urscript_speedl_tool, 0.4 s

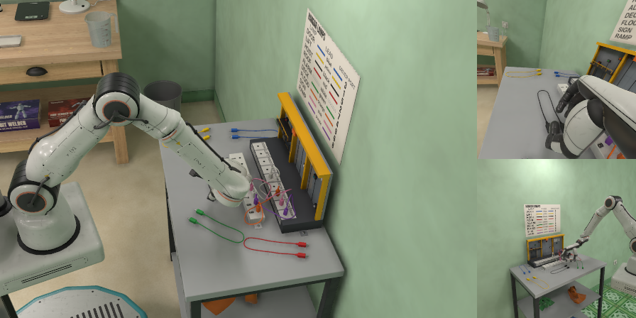R -26 1179 1220, -31 90 31, 37 -18 91, 10, tips 24 44 154, 25 89 157, 9 61 105, -14 57 94, -30 55 85. Base. Camera 2033, 3 65 76, 100 -4 0

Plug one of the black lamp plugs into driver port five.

speedl(in_tool([0.007, 0.010, 0.009, 0.20, -0.04, -0.64]), a=5)
rq_move(236)
set_thumb([0.000, 0.000, 0.000])
set_index([0.000, 0.000, 0.000])
set_middle([0.000, 0.000, 0.000])
set_ring([0.000, 0.000, 0.000])
set_little([0.000, 0.000, 0.000])
set_base([0.000, 0.000, 0.000])
